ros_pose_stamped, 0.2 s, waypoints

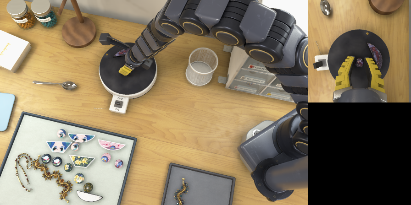R 424 212 59, 32 23 -92, 57 -82 -1, 22. Camera 59 346 865, 26 -16 -95, -53 -85 0
pose: {position: {x: 0.4239, y: 0.2122, z: 0.0594}, orientation: {x: -0.935, y: -0.291, z: -0.192, w: 0.064}}
gripper: {position: 0.0216}

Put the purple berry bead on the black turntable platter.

pose: {position: {x: 0.4239, y: 0.2123, z: 0.0584}, orientation: {x: -0.935, y: -0.291, z: -0.192, w: 0.064}}
gripper: {position: 0.0366}
